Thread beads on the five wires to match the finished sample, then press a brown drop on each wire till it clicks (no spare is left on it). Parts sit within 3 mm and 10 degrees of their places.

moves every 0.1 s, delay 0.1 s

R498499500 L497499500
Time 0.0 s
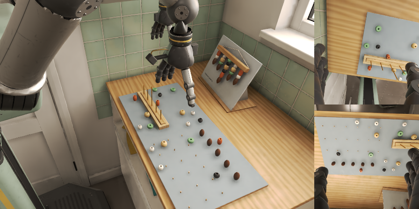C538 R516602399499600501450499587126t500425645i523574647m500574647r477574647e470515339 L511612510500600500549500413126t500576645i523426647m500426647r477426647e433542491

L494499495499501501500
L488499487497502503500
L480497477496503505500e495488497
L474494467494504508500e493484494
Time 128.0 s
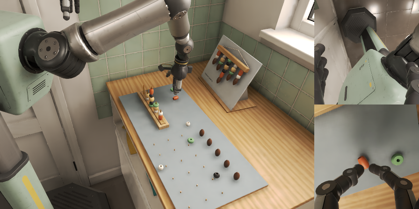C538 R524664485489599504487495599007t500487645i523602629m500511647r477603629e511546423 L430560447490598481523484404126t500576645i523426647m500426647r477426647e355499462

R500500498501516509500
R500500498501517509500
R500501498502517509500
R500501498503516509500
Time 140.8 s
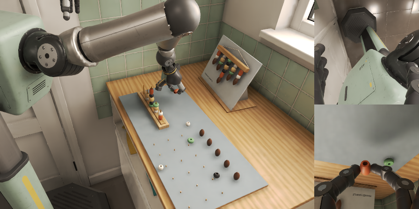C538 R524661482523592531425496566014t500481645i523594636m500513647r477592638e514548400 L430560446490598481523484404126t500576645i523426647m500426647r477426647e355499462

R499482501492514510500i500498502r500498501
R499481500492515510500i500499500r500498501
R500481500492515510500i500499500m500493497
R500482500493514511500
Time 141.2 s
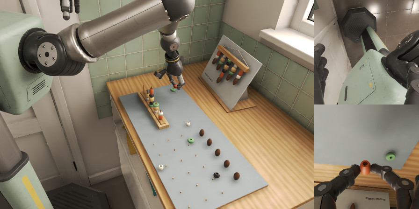C538 R524654482515598515442496582014t500481645i523592638m500513647r477589639e511541408 L430560447490598481523484404126t500576645i523426647m500426647r477426647e355499462

R500482500494514511500i500496502m500494498
R500483500495514511500
R500485500496515512500
R500487500496514512500
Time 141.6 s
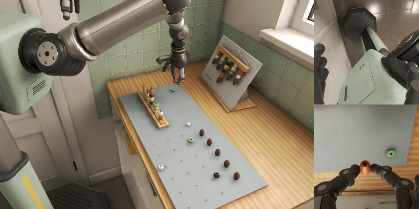C538 R524647482500600506462495592014t500481645i523589639m500513647r477588640e510538412 L430560447490598481523484404126t500576645i523426647m500426647r477426647e355499462

R501490499497514512500
R501496500498514512500
R501502499498515512500
R501507498499514512500
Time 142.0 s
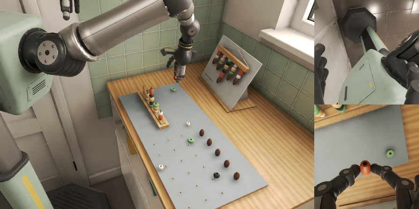C538 R524644482484599504481494598014t500481645i523588639m500513647r477588640e510540414 L430560447490598481523484404126t500576645i523426647m500426647r477426647e355499462

R501511499500514513500
R501513499501514513500
R500514498501514512500
R500516498502515512500
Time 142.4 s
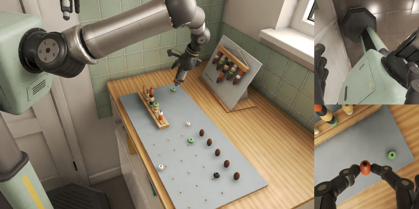C538 R525649482465593509507493600014t500481645i523588639m500513647r477588640e514548414 L430560447490598481523484404126t500576645i523426647m500426647r477426647e355499462

R500517498503515512500
R500517498504514512500
R500516498505514512500m500493497
R499516498505515511500
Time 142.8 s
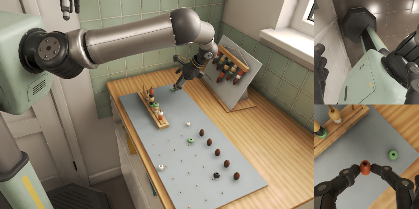C538 R526657481452585522530492595014t500481645i523588639m500513647r477588640e517558409 L430560446490598481523484404126t500576645i523426647m500426647r477426647e355499462

R500515498506515511500
R500513498507514511500e503522478
R499511497507514510500t500505498i500499501m500493497r500499501e501516477
R498510497508515510500e498517475
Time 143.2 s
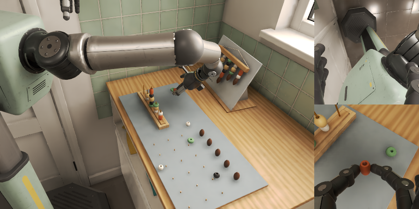C538 R526663481446575538549491587014t500481645i523588639m500513646r477588640e519569399 L430560446490598481523484404126t500576645i523426647m500426647r477426647e355499462

R498508498508515510500i500498501m500492497r500498501e498520474
R498506498509515509500t500506498i500496502m500491496r500497502e496521472
R498506498509514508500t500505498i500495503m500492497r500496502e495520473
R499510498506508505500t500506498m500491496r500496502
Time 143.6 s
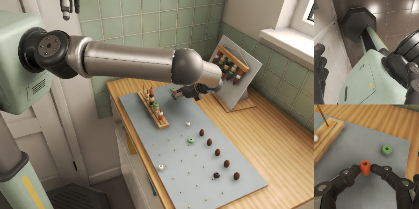C538 R526667481447561558568490573014t500481645i523586641m500513646r477586641e518577388 L430560446490598481523484404126t500576645i523426647m500426647r477426647e355499462

R498515499t500505498i500496502m500492497
R498514500t500504499i500501500m500494498r500499500
R498510500i500503498r500502499
R498504499i500504498r500504498
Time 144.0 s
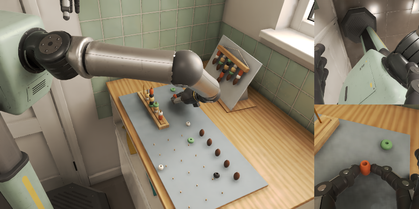C538 R526673481448556565573490567014t500481645i523583643m500513646r477583643e518578389 L430560447490598481523484404126t500576645i523426647m500426647r477426647e355499462

Ri500503498
Rm500497499r500503498
Ri500502499
hold
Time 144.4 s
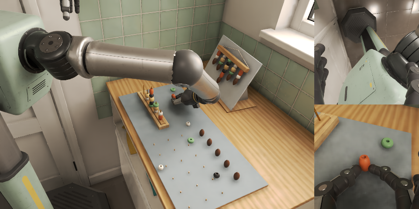C538 R526674481448556565573489567010t500483644i523586641m500510645r477586641e518579390 L430560446490598481523484404126t500576645i523426647m500426647r477426647e355499462

Rm500497499
R498498499
R498497499r500501500
hold
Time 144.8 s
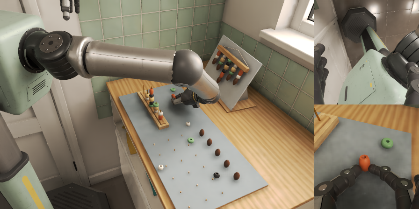C538 R526674481448556565573490567009t500483644i523588640m500510645r477588640e518579389 L430560447490598481523484404126t500576645i523426647m500426647r477426647e355499462

Ri500501500
Rt500503499
hold
Rt500501500m500499500
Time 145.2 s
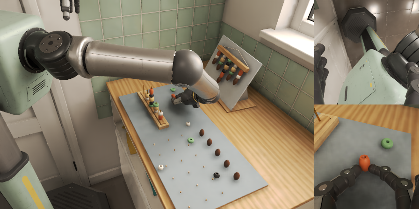C538 R526674481448556565573490567009t500483644i523589640m500510645r477589640e518579389 L430560447490598481523484404126t500576645i523426647m500426647r477426647e355499462

Rt500499500m500499500
Rm500501500
Rt500499500
Rt500498500i500502498m500504500r500503498
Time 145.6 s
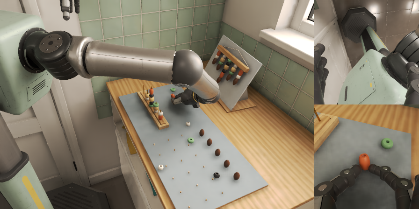C538 R526674481448556565573490567010t500482645i523589640m500511645r477589640e518579389 L430560447490598481523484404126t500576645i523426647m500426647r477426647e355499462

Rt500494500i500507495m500509500r500508494
Rt500491500i500509494m500512501r500511492
Rt500489500i500510492m500513501r500510493
Rt500492500i500507494r500507495
